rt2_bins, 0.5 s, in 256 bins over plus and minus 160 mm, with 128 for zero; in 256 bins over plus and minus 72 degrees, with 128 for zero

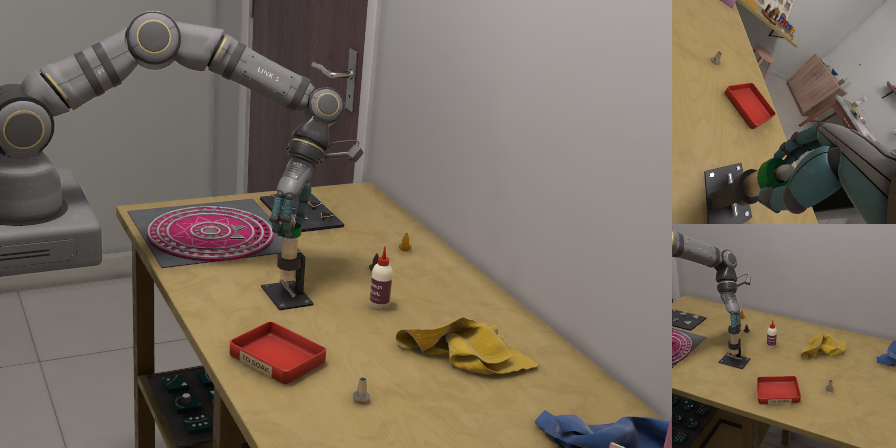R 486 -182 938, 0 0 -100, -81 -58 0, 34, tips 13 15 105, 21 61 106, 5 63 105. Base. Camera -109 -1623 1618, 39 83 -39, 91 -40 7

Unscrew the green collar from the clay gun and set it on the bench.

0 129 128 129 128 128 216 202 128 137 126 127 123 127 128 124 127 128 128 128
